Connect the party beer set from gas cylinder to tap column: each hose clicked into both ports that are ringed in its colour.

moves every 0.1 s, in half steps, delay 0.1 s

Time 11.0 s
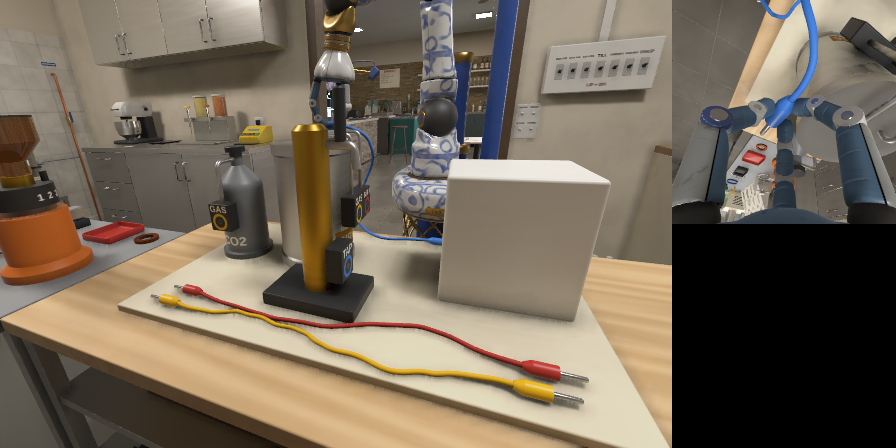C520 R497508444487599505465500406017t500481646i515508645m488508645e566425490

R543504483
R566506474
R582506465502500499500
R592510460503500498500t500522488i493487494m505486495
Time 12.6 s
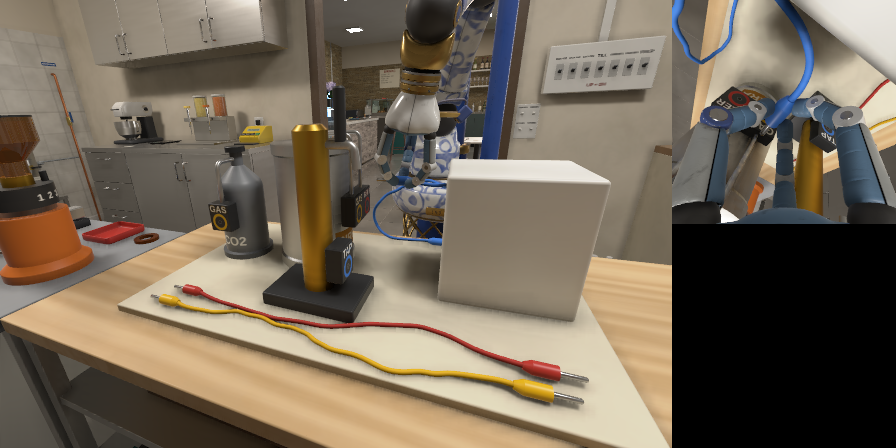C520 R528532390491597523467519408017t500482646i515508644m489508645e576441441

R475524431503498501500m508482491
R481518442502500499500
R485516449502500499500i489484491
R489518456502498499500
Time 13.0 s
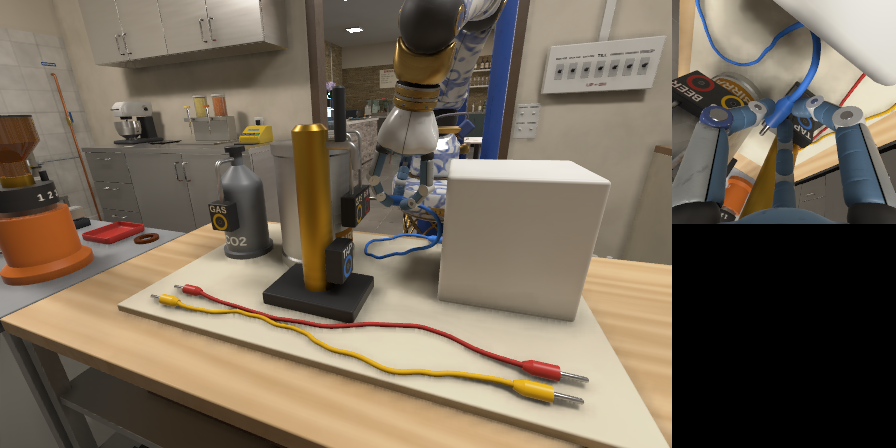C520 R524537375491596527467522408017t500482646i515508644m489508645e570455427

R493522458502498499500t500523487i491485492m506484493
R494526462t500521488i492486493m505485494
R495532464502500499500t500519490i494488495m503487495
R498536469
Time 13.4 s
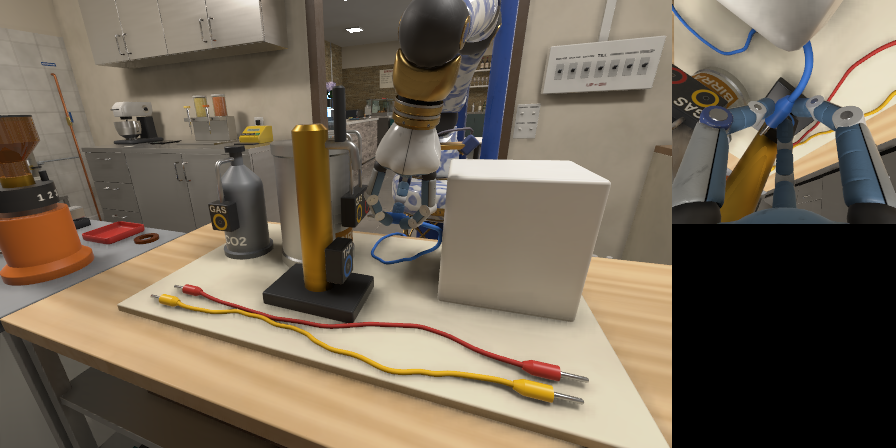C520 R522541367491595528468524409017t500481646i515508644m489508645e565466420

R502538476502500499500i494489495
R504538482t500523487i491487493m505486494
R501540486t500525485i489486491m508484492
R498546488500500500500i486485489m510482490
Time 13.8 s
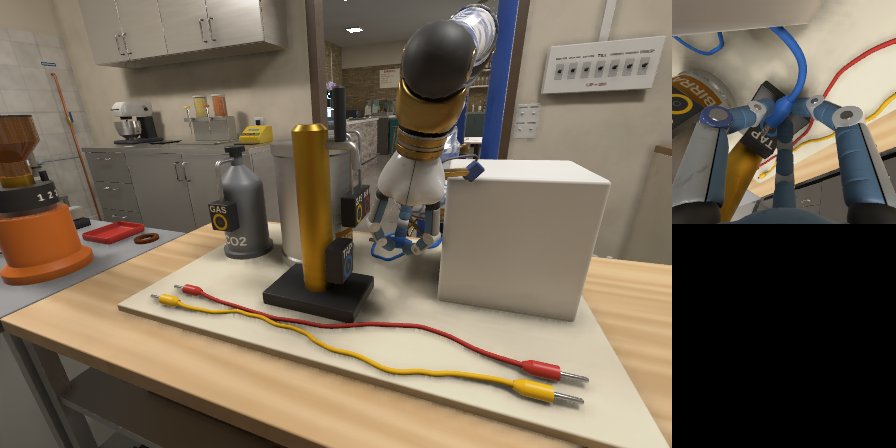C520 R522550361492595530468526409017t500481646i515507645m489508645e562476415

R493552492502500499500t500524486
R489548497i487485490
R487536501m509482491
R489520501
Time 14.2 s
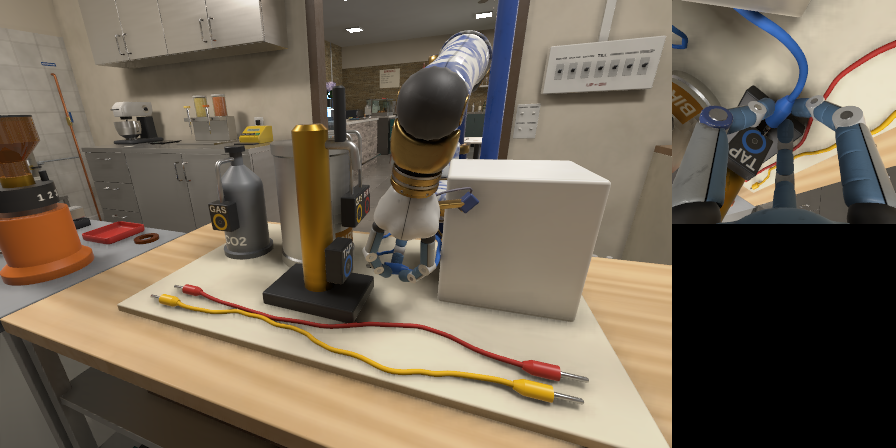C520 R520561360492595531468527409017t500482646i515507644m489508645e559484412

hold
hold
hold
Ri488485491m508481491
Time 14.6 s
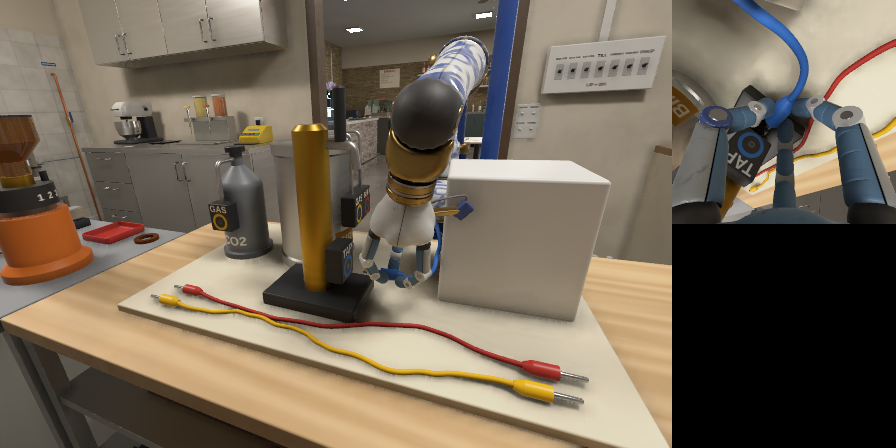C520 R519562360492595531468527409017t500482646i515507644m489508645e558486412

hold
hold
hold
R498500501
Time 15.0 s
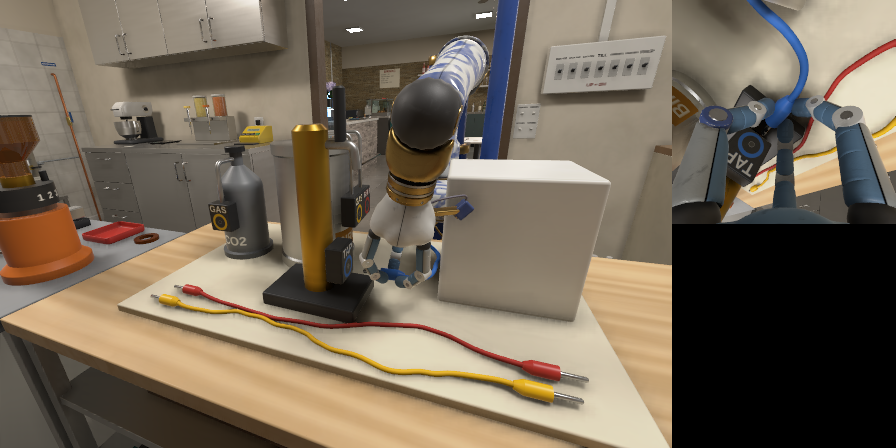C520 R519562360492595531468527409017t500482646i515507644m489508645e558486412

R490498503506502499500t500526485i487484490m509480490
R482498505512506498500t500526484i486484489m509480489
R480502502513508499500
R484500504512506500500
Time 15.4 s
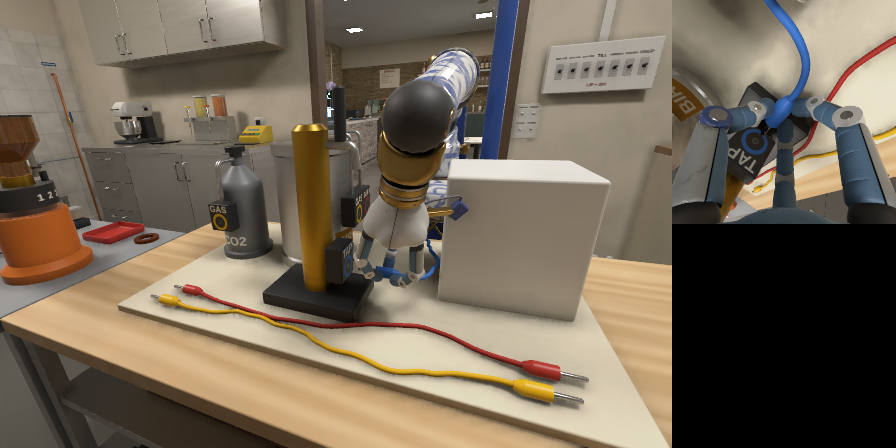C520 R517562361494593536466532412017t500482646i515507644m489508645e554491412

R487500510
R487500510502502499500
R489498509
R487500505
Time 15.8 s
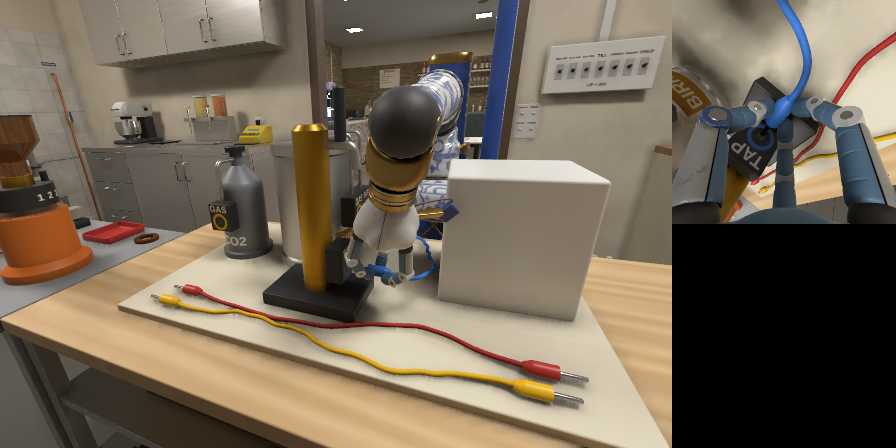C520 R514562362495591540464536414017t500482646i515507644m489508645e548501412

R485500506
R483500507i487483489m508480490
R483498507
R483498507
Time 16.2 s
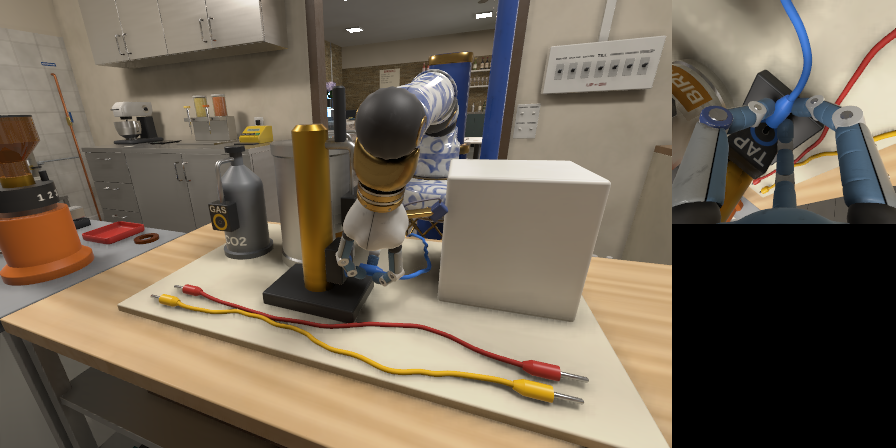C520 R511562363495591540464536414017t500482646i515507644m489508644e546501413

R482500508
R480500509500500500500
R483500507
Rt501527484i486483489m506480492
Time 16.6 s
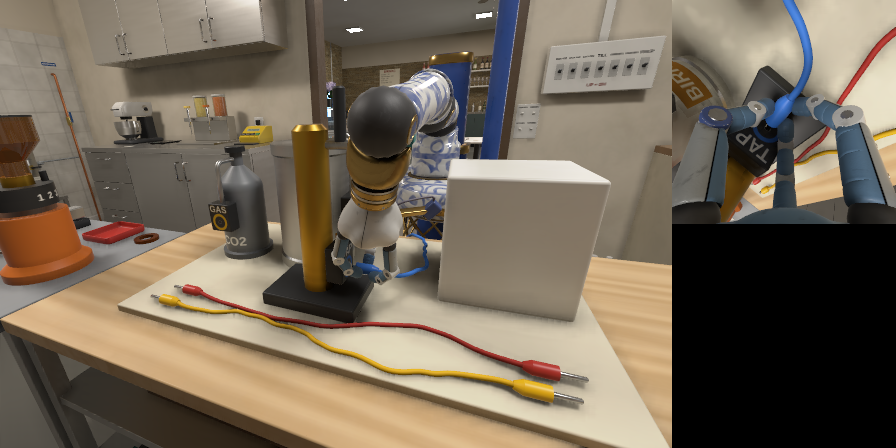C520 R509562364496592540465536414016t500481646i516507644m490508644e545501413

R491500505500502500500
R495500503
R495500503
hold
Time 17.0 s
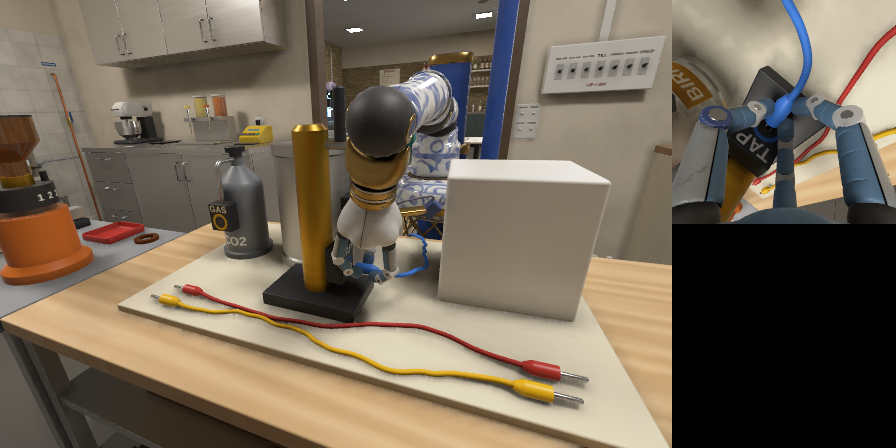C520 R509562364496592540464536414016t500481646i516507644m490508645e544501413

hold
hold
R498500501500500500500
hold
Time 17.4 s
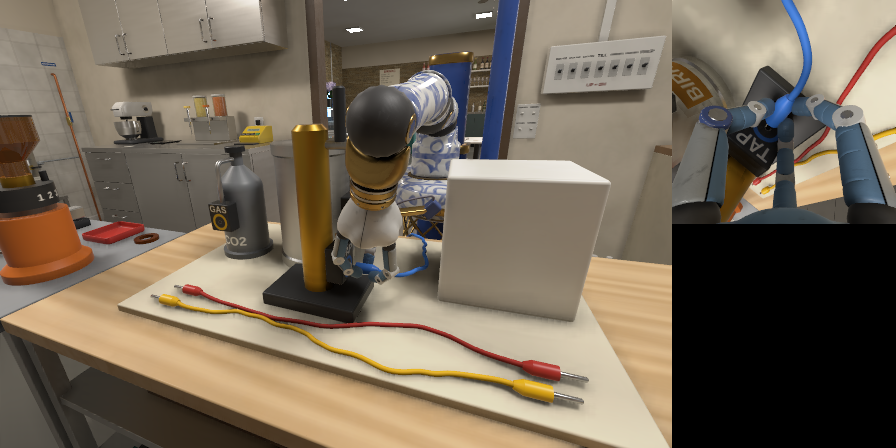C520 R509562364496592540464536414016t500481646i516507644m490508645e544502413

hold
hold
R500500500
hold
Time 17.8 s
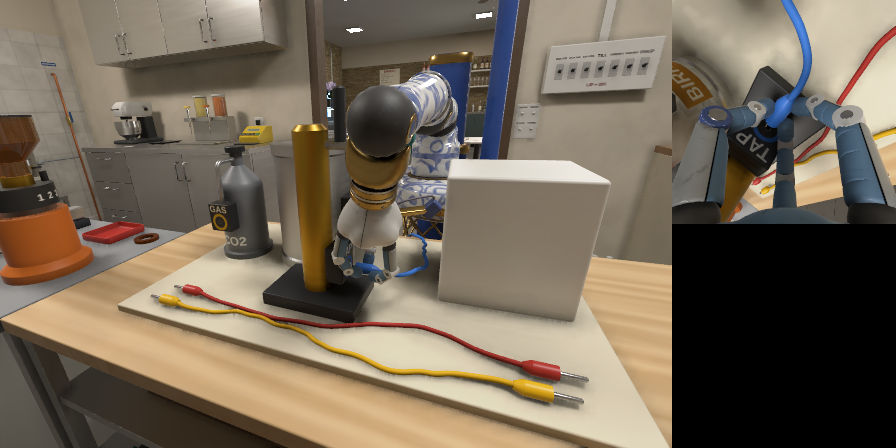C520 R509562364496592540464536414016t500481646i516507644m490508645e544502413

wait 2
R498500501t501521488i489487492m507488493
R497500502t500507497i496495498m502495498
R495502503t500499500i501500500m499500500
Rt500499500i501500500m499500500
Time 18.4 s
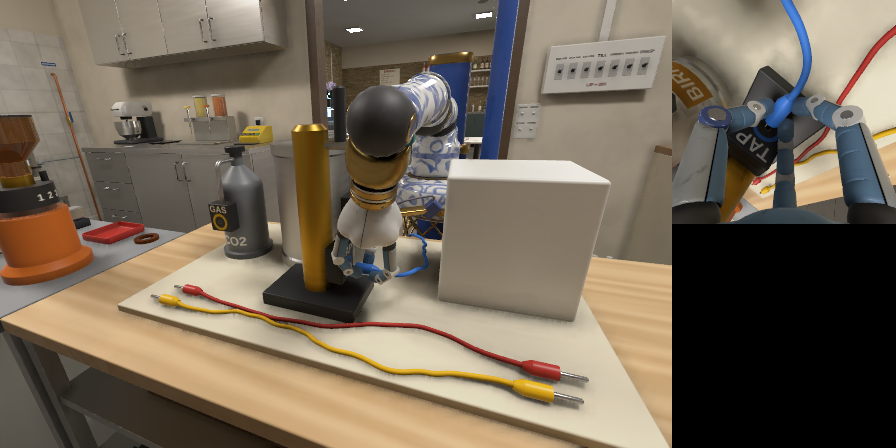C520 R509562364496592540464536414017t500481646i516507645m490508645e544502413

Rt500499500i501501500m497501501
R498500504t500499500i502501500
Rm496500501
Rt500499499i501500499m494500500
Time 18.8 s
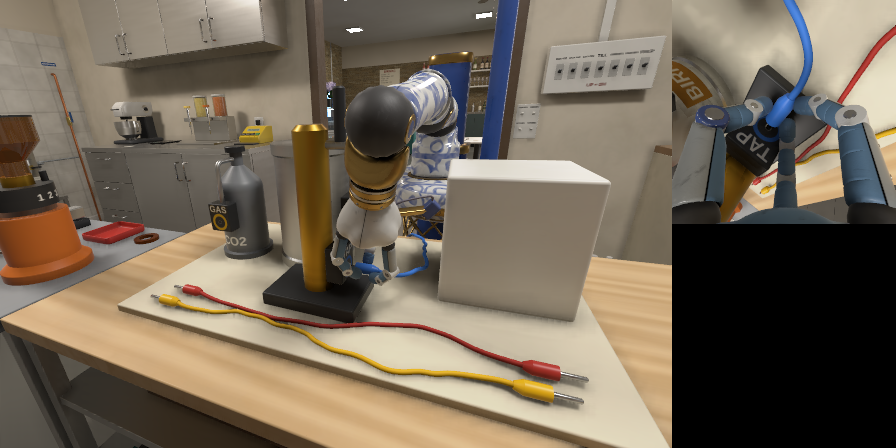C520 R509562364496592540464536414021t500478646i518509645m491510645e545501413

Rt500500499m494499500
Rm493499502
R498500501501500502500t500501500m492499502
R503500498500498512500
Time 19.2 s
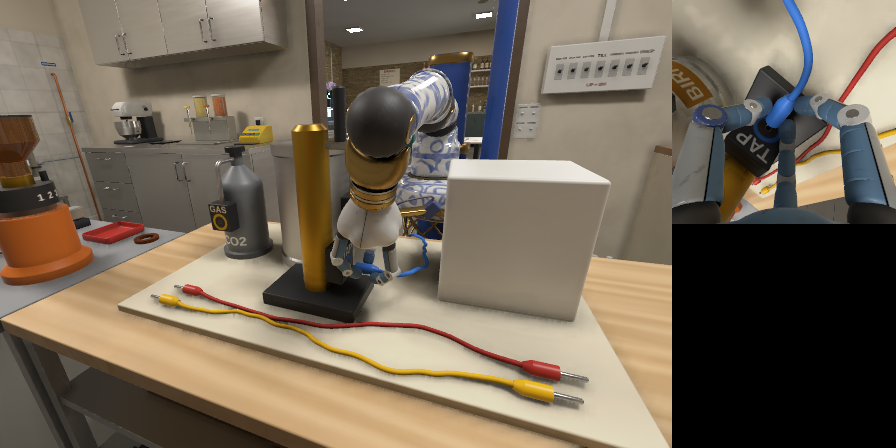C520 R509562364496592540465536414022t500478645i519509644m490510644e545501413

R511500496497496520500m492499502
R518498495498494524500i498499500m492499502
R518498495498494524500
R518500495498494524500m499500501
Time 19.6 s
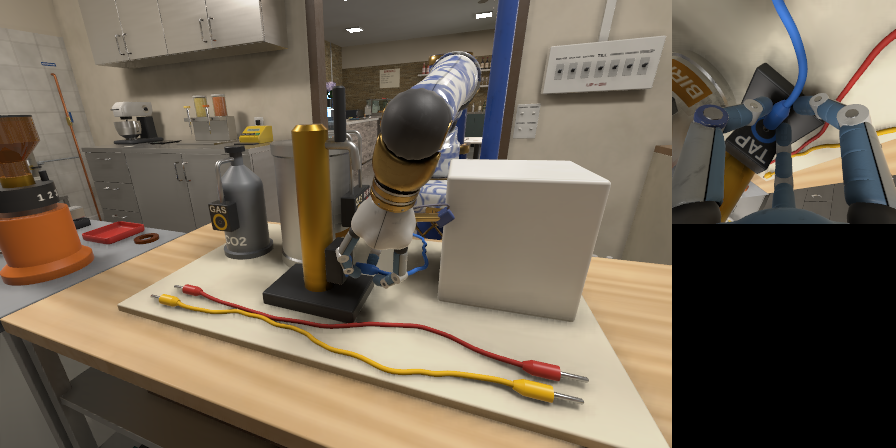C520 R511562363481590539463530412026t500478646i518508644m482509646e555492411

R517500493498494522500m503500500
R511500496501496513500t500501500m504500499
R503498498500498504500m505500499
Rt500499501i502502502m499502500
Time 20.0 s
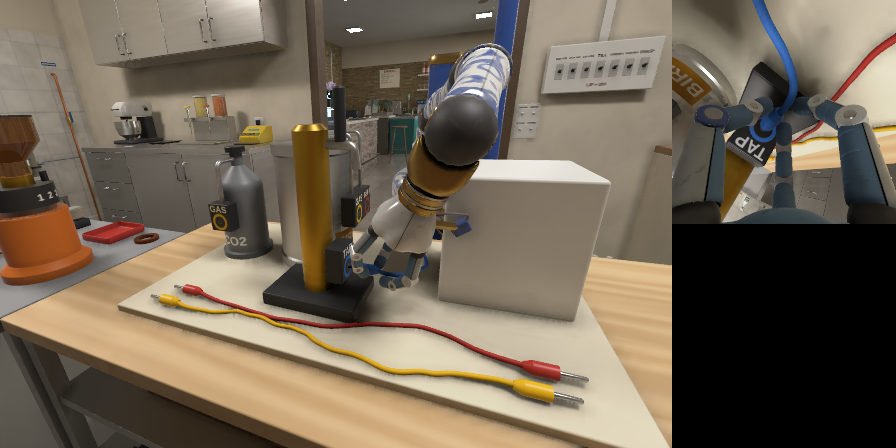C520 R514562362468587537463525411024t500479646i517508644m484510646e566488411

Rm497502501
R500500500i502502501
Rt500499500i501502501m497501501
Rt500503500i498500501m501498500
R499498503500502500500t500505500i497499501m504497500
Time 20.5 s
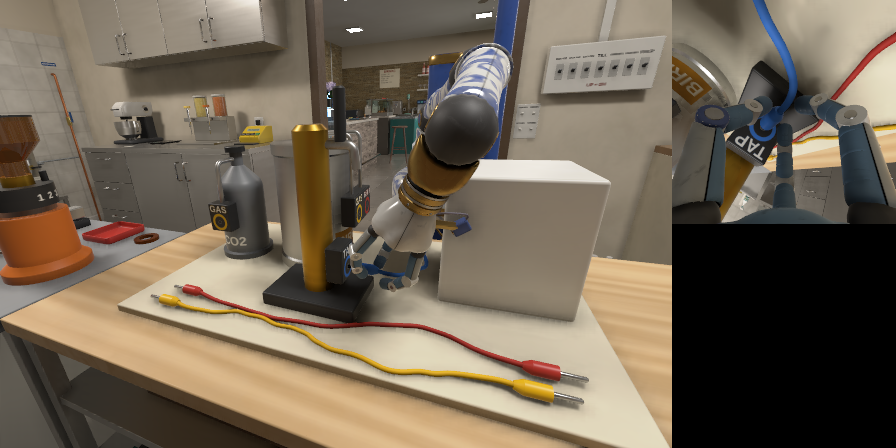C520 R513562362468587537463525410028t500477647i519510646m482512647e566488411

R498496505503502501500t500505500i496498500
R498496504t500500499i495497500m504497500
Rt500508496i490494495m509494495
R498498501t500525486i472484479m528483479
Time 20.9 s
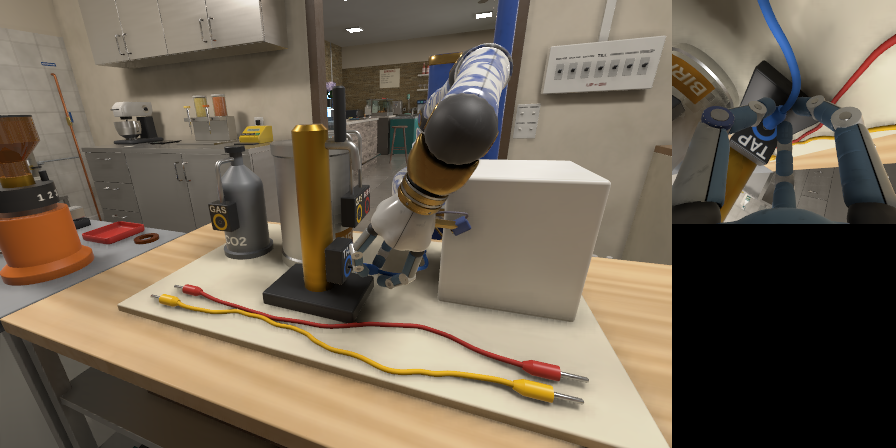C520 R513561363468587538462525411021t500481647i516509647m485510647e566488411

Rt500537474i461478459m540476458
Rt500537472i463478458m536474458
Ri464480461m528476465
R496500500t500535472i464481460
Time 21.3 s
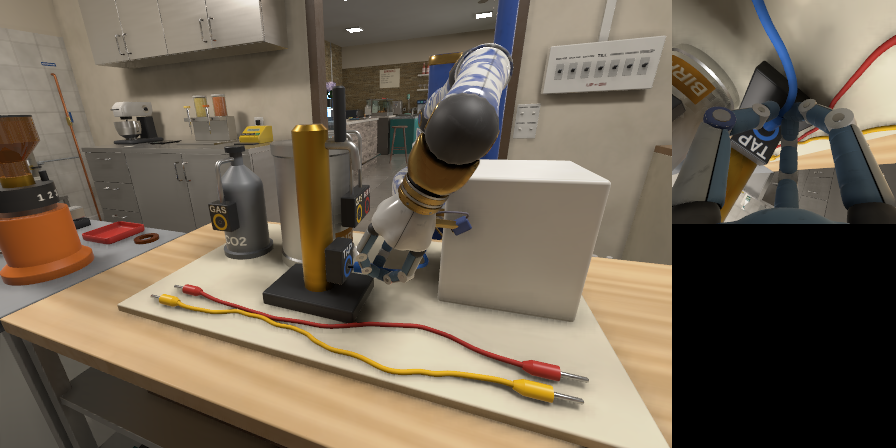C520 R514561363468587539462526411004t500486644i508503642m500507639e566488410

R496504500t500535473i464481461
R496504500t500534474i465481462m527477467
R495504498
R493502499i465481463m527477468
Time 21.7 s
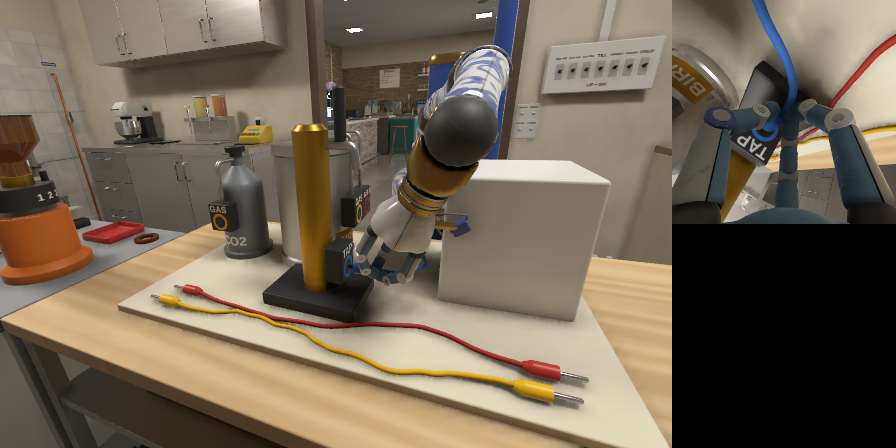C520 R513562363468587539462526411004t500487644i508503642m500508639e565489410

R492502502
R489502504
R486500503
R486500503t500533475
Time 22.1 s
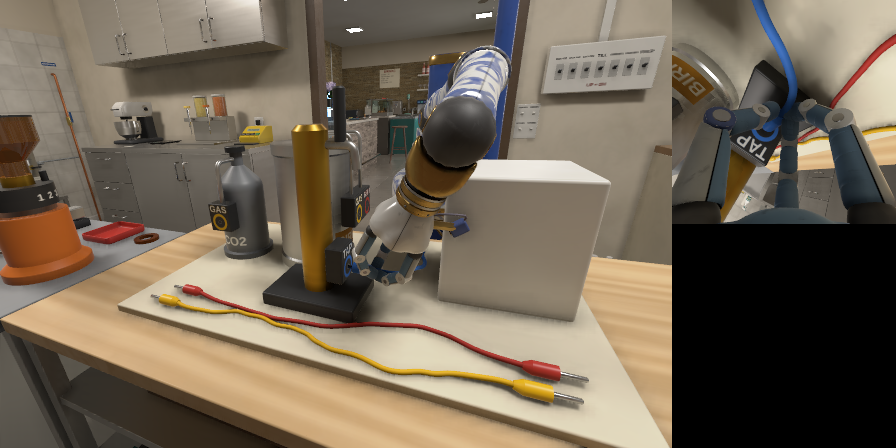C520 R513562363468587539462526411004t500487644i508503642m500508639e565489410

hold
hold
Rm526477469
Ri465481464
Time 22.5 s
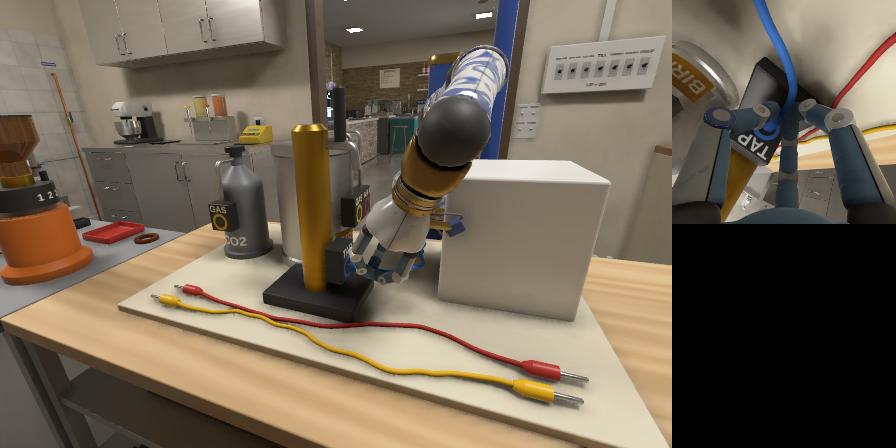C520 R511562363468587539462526411004t500487644i508503642m500507639e564489410

R487502505m526478469
R472504511
R467504514t500533476
R471502510500500500500i466482465m525478470
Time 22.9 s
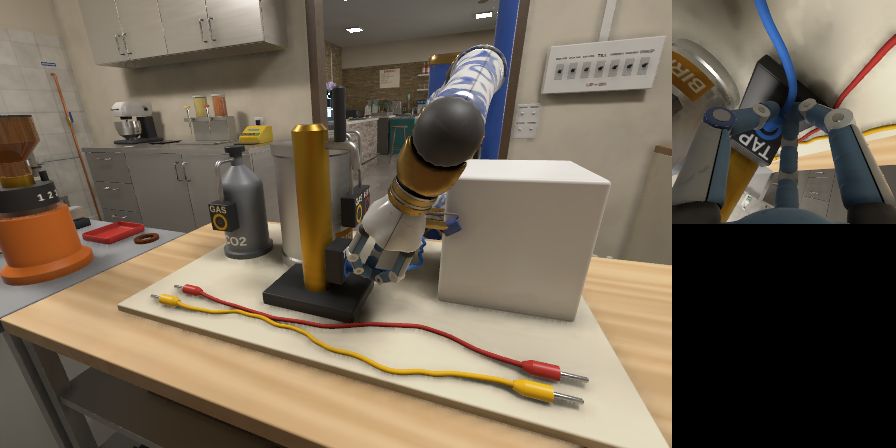C520 R510562364469587539462526411004t500486644i508503642m500508639e564488411

R476502507i465481464
R484504504
R489504501
R493504499
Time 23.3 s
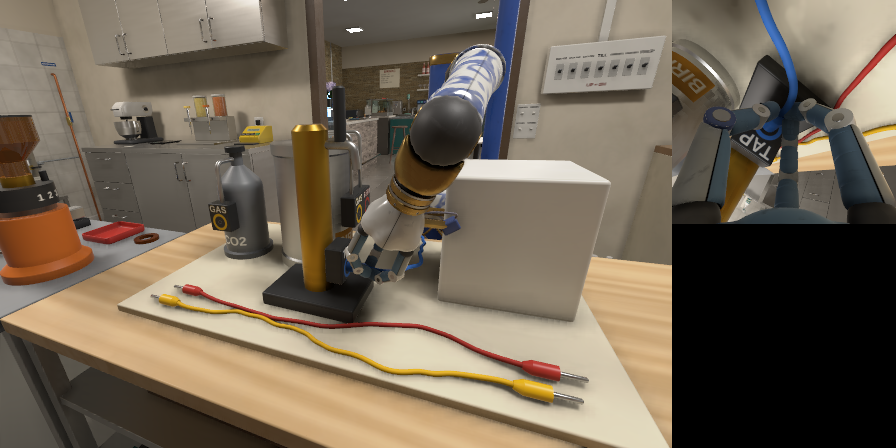C520 R510562364469587539462526411004t500487644i508503642m500508639e563488411

R494504501
Ri466482465
hold
hold
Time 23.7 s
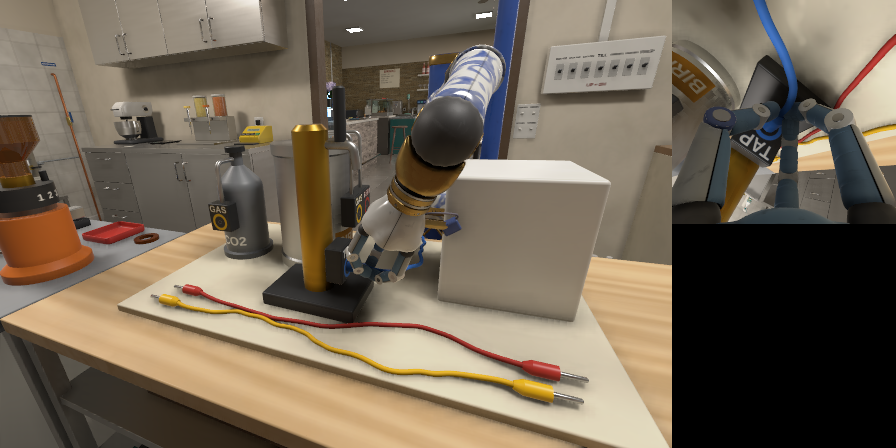C520 R510562364469587539461526412004t500487644i508503642m500508639e563488411

R493502499t500529480i469483470m523482475
R496502500t500513492i485493489m508492493
R501504497t500493501i508506502m486505505
R506500494t500485502i517511504m477510507
R513486490t500484503i520510504
R520470486t500489502m485503503
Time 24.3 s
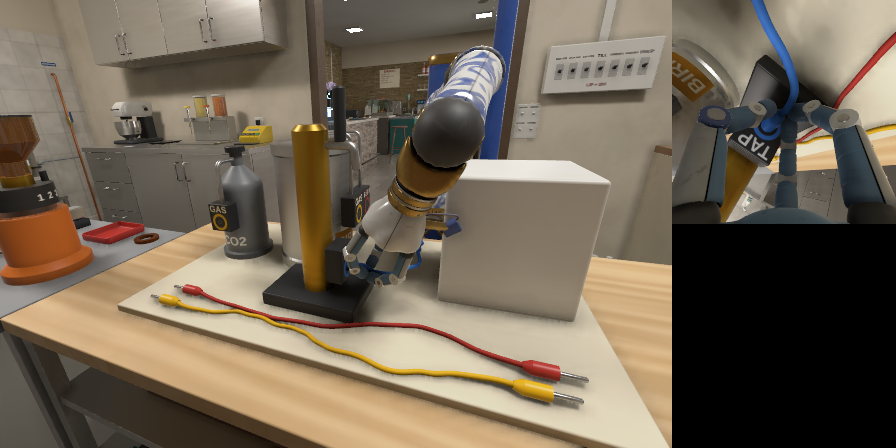C520 R511562363469587539461526411019t500480645i513509644m490512643e564489411

R523456480498498497500t500497501i505503501m493499501
R525444479497494495500t500501500i499500500
R526432481492490491500i498499500
R527420483488488486500
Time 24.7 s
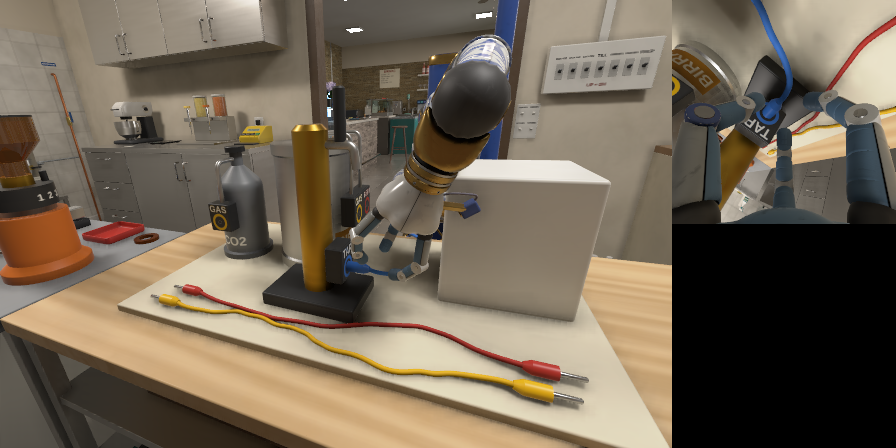C520 R516553359470588537464525410043t500470647i526515647m475514646e564487411

R522412490486484483500
R517404497482480480500
R518398515478476478500
R519392533475472475500e517376580
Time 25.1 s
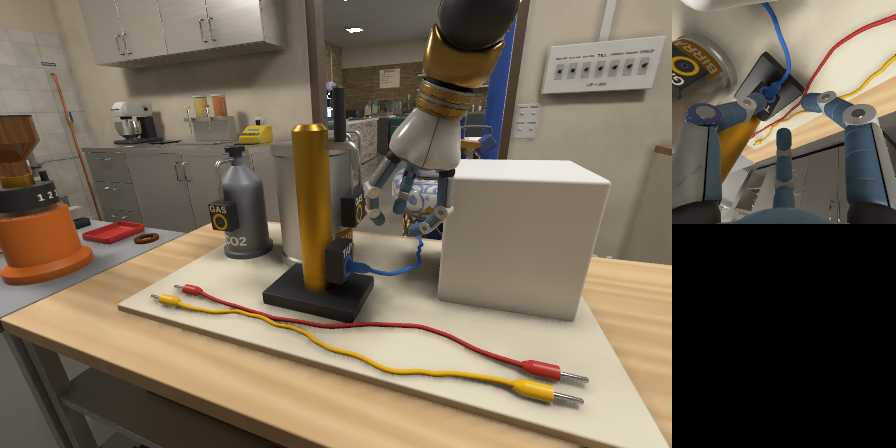C520 R521534356477595523478518404042t500471647i525514647m475514646e565471417

R521394553474472478500e516378597
R519400563473474481500
R516414565479478484500
R512428558485486490500
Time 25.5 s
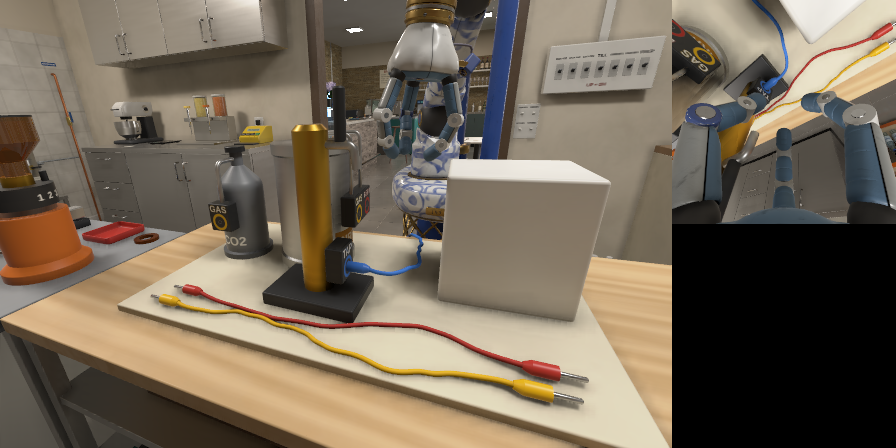C520 R526512366491600500501500400041t500471647i525514647m475514646e568444438

R511446544493492495500
R509460532
R504480516
R500494504502500499500
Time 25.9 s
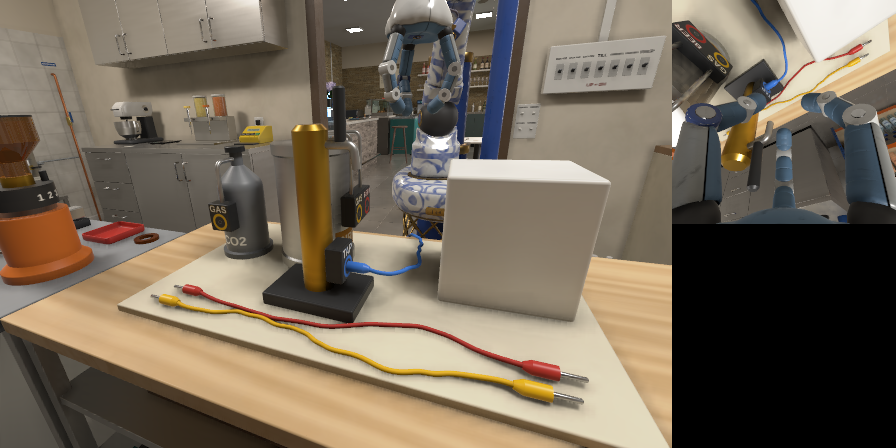C520 R529499376496600491509492401041t500471647i525514647m475514646e569434453

hold
hold
hold
B498497500
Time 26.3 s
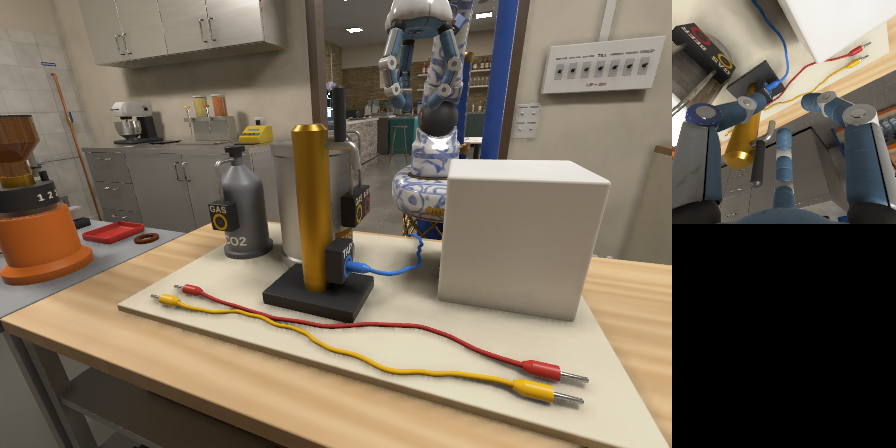C520 R529498377496600492509492401041t500471647i525514647m475514646e569434453

B494493500
B490488500
B487484500
B483479500
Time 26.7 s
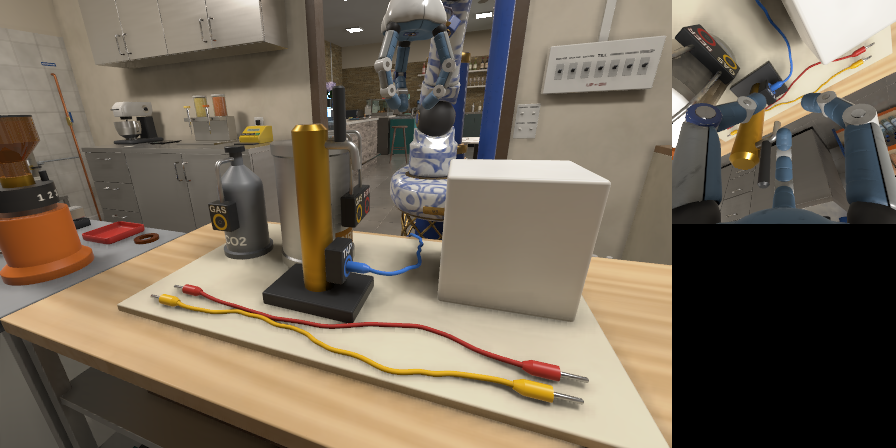C520 R528498380496600492509493401041t500471647i525514647m475514646e567434456

B480475500
B476471501
B474468501
B471465501
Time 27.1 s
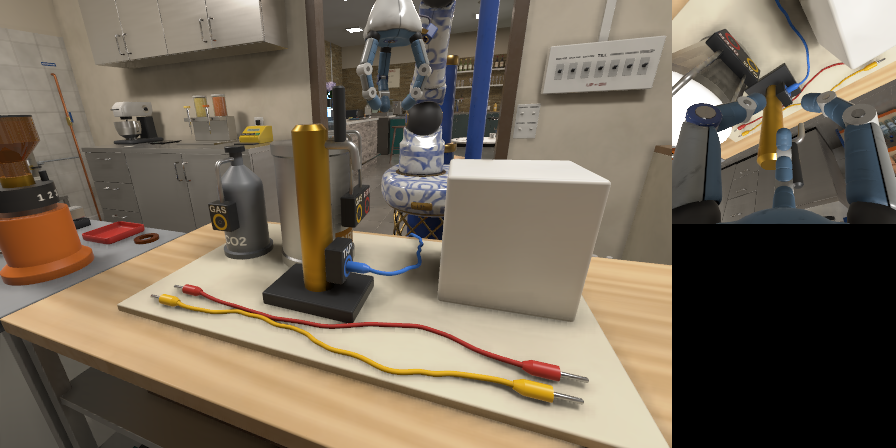C520 R521499392496600492509493401041t500471647i525514647m475514646e561434469

B469463501
B468461501
B467460501
B466459501
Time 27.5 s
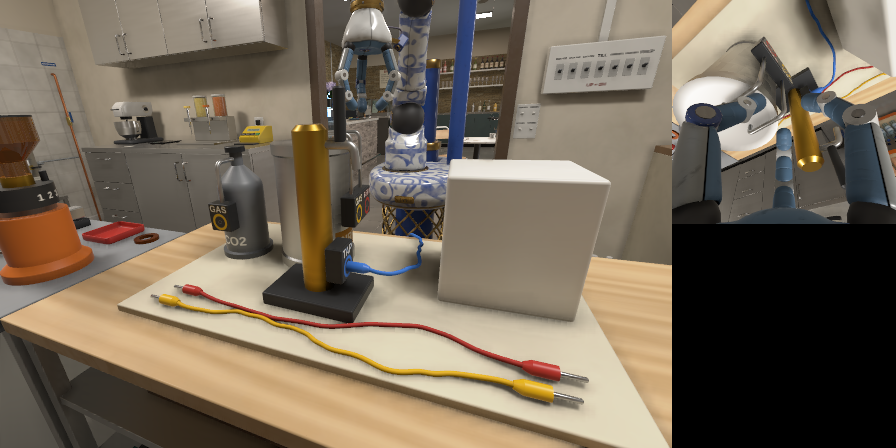C520 R513498411496600492509493401041t500471647i525514647m475514646e552434488

B466459501
B467460501
B468461500
B469462500
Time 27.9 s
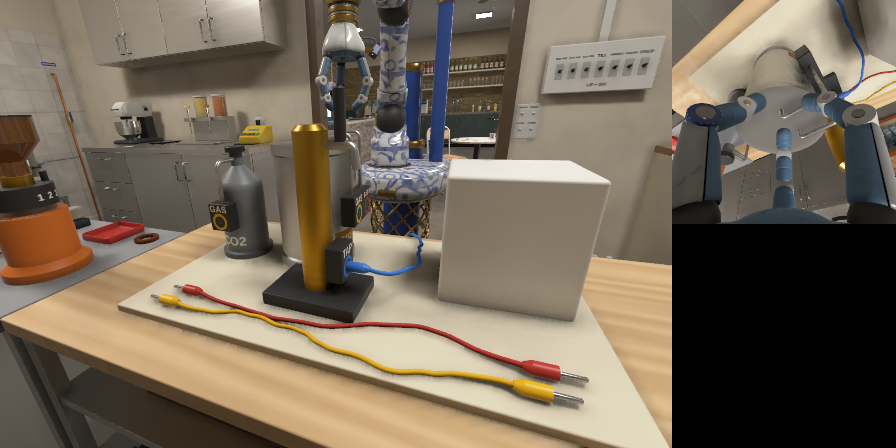C520 R504498430497600492510493401041t500471647i525514647m475514646e542434509

B471464501
B473467501
B476470501
B479474501
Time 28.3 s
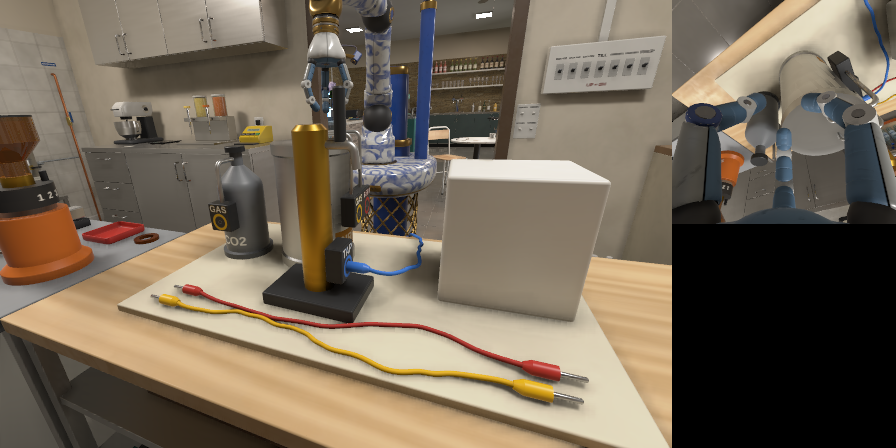C520 R494498451497600492510493401041t500471647i525514647m475514646e533434527

B482478500
B485482500
B489487500
B493491500
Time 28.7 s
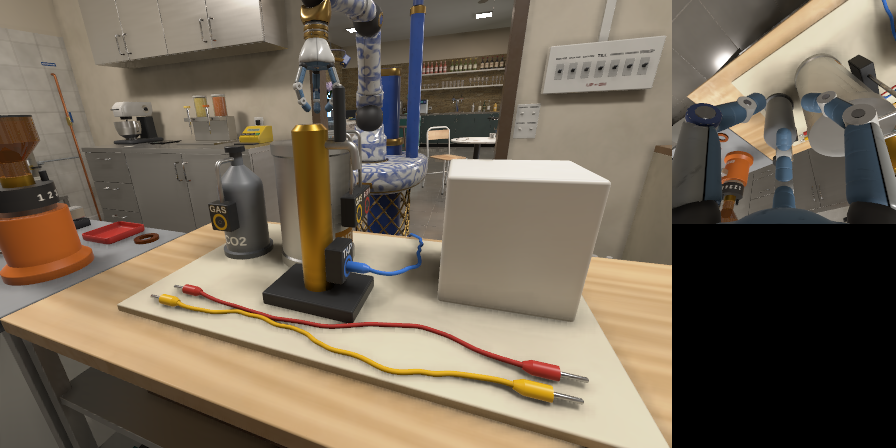C520 R489498461497600492510493401041t500471647i525514647m475514646e527434539

B497496500
hold
hold
hold
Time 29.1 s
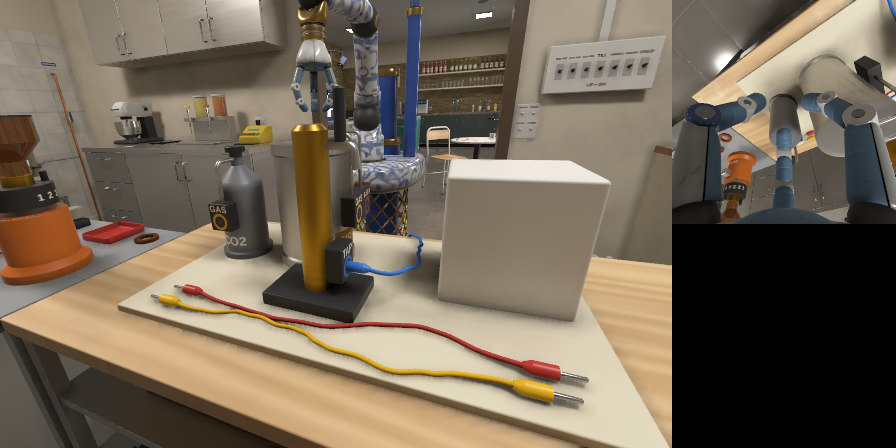C520 R487498465497600492510493401041t500471647i525514647m475514646e526434542

hold
R512506500500486500500
R528514500503470501500
R539520501504456502500
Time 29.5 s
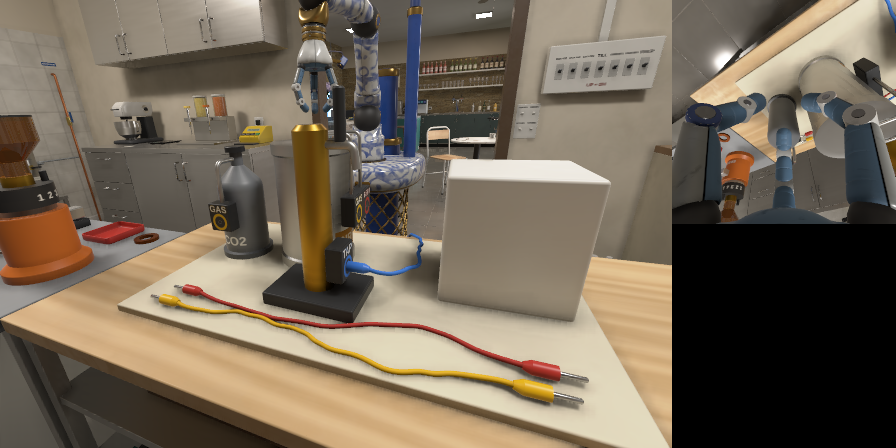C520 R487499465497600492511493401041t500471647i525514647m475514646e526434542

R547524499505446502500
R555528499505440502500
R557534500505436502500
R558536502507432501500
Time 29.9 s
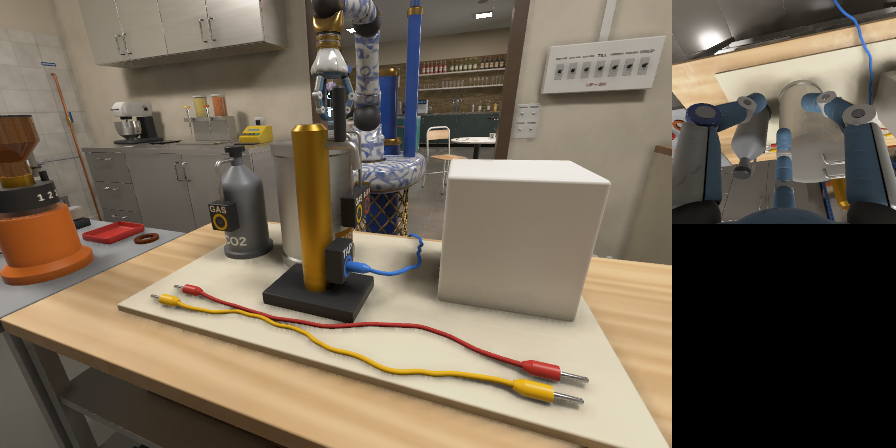C520 R498505465498600495551497414041t500471647i525514647m475514646e528433543

R558536502508432502500
R558538502508432502500
R558540502509432504500
R557542503509434504500
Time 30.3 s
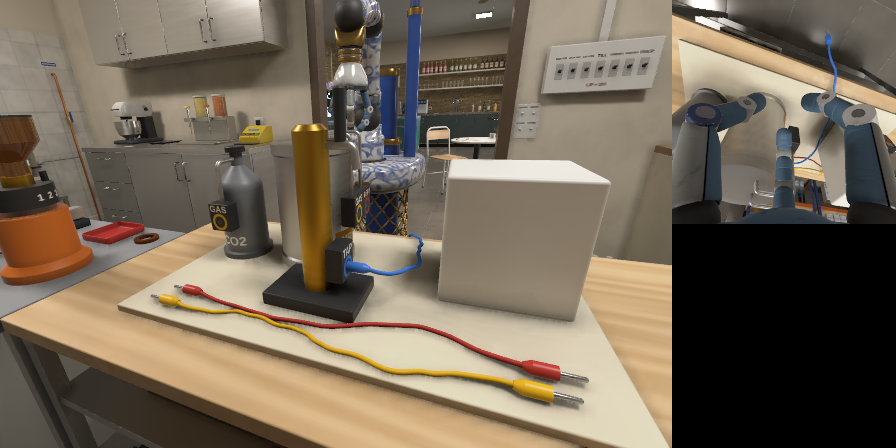C520 R511513465498600500587502451041t500471647i525514647m475514646e530433543

R557544503509434504500
R555544504510434506500
R555548504510434506500
R556550505508434507500e525510484
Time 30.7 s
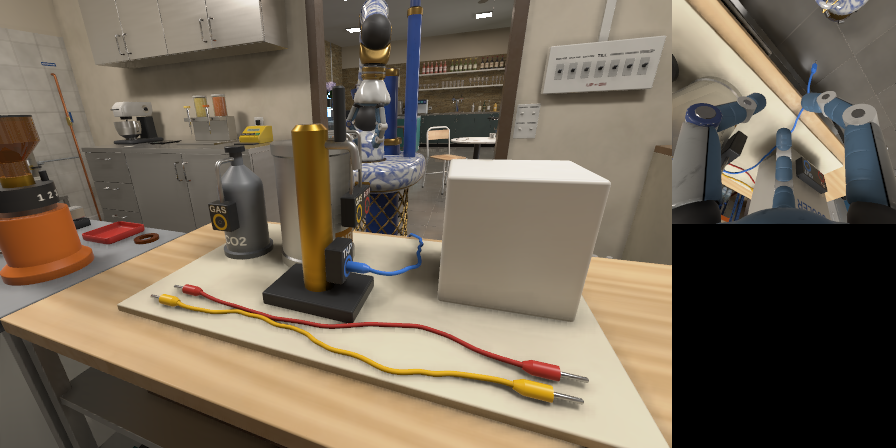C520 R523523466493600506600507501041t500471647i525514647m475514646e533435539

R554552506509436508500
R552554507510436510500
R550556506510436510500
R551556508511436512500
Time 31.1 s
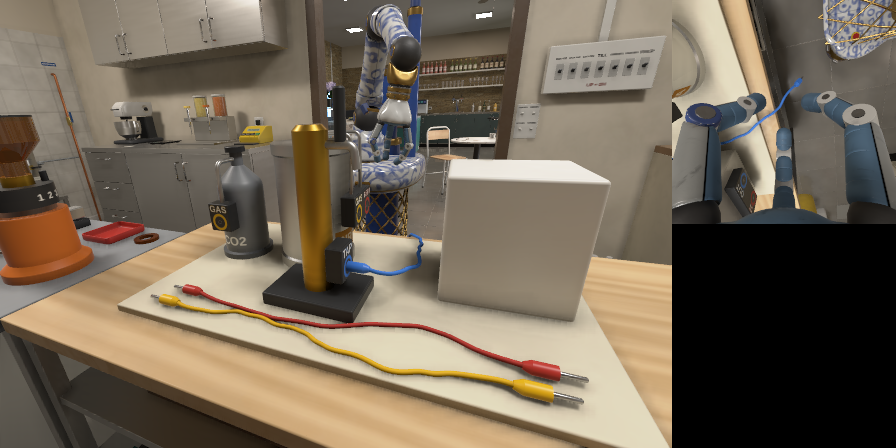C520 R534533467484598507589511545041t500471647i525514647m475514646e538438535

R549558509512436514500
R547560510513436515500
R544562512513438518500
R543564515512440521500
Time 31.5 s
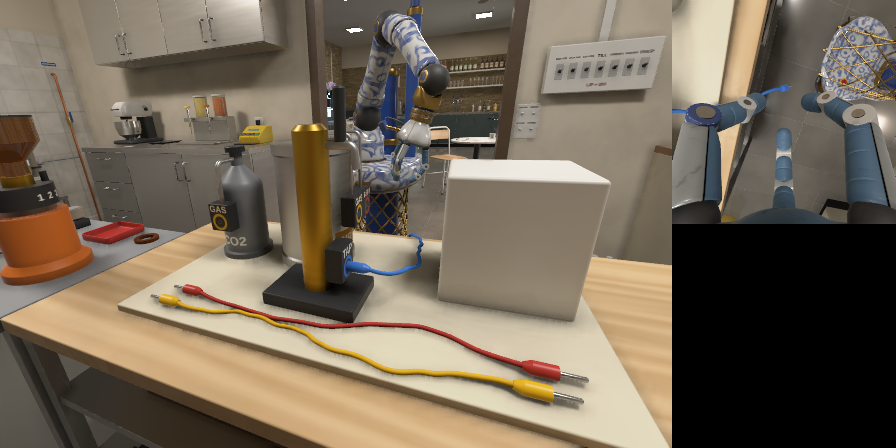C520 R544546469471596506555511583041t500471647i525514647m475514646e545443530

R539564517514440524500
R538566518513440527500e566538486
R534568520512442530500
R529566523511444535500
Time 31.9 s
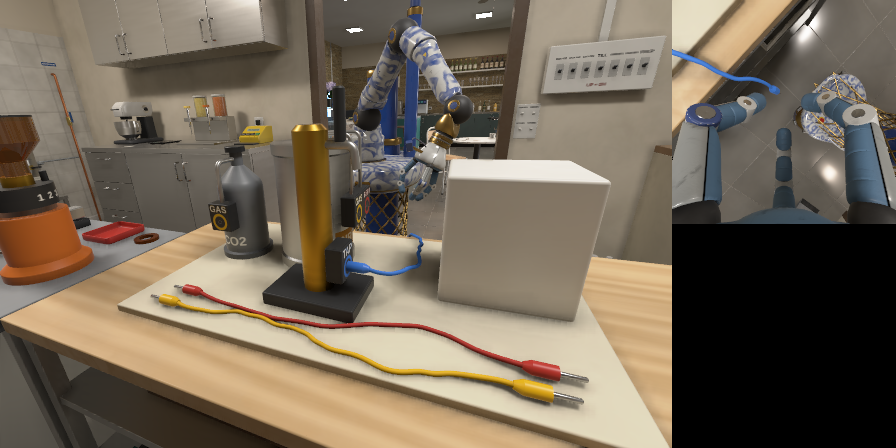C520 R554562472452588497503505600041t500471647i525514647m475514646e557450526

R523566524510446538500
R516566525507448542500
R512566525507448544500
R508568523507450544500
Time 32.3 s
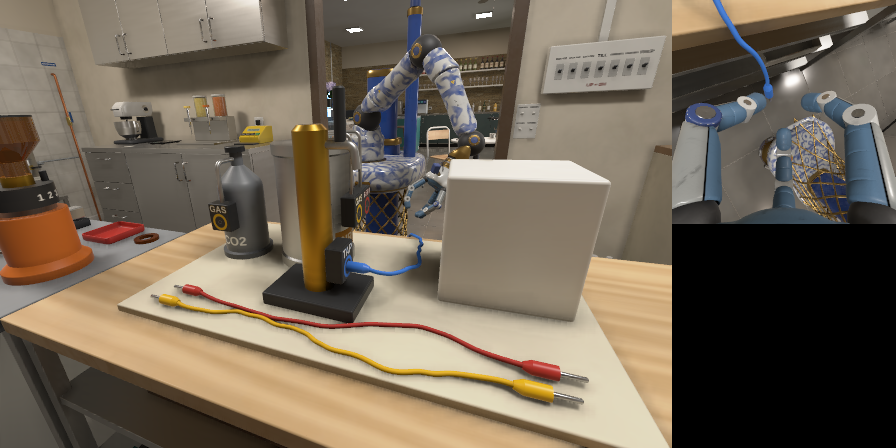C520 R558574476435574482467494594042t500471647i525514647m475514646e574463525

R503572521506452543500
R494572515506460536500
R487568505504468528500
R482556496503478517500
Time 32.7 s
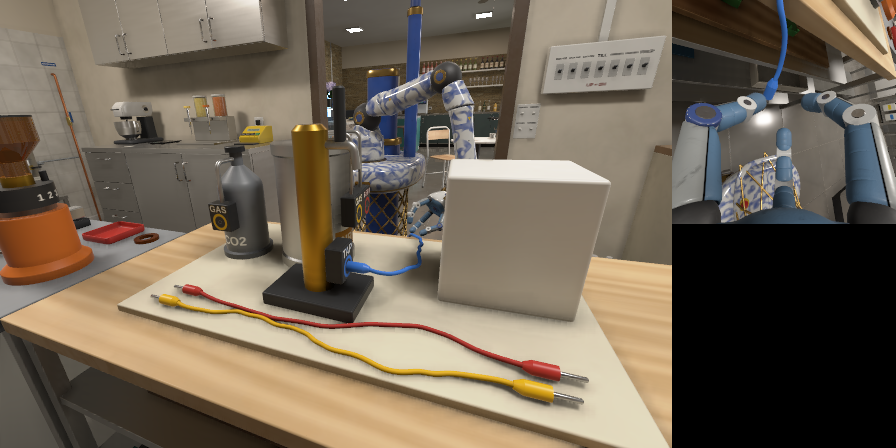C520 R559591480425551457439471573042t500471647i525514647m475514646e591482527

R482542492500488509500e519550505
R488522495
R497506499
hold
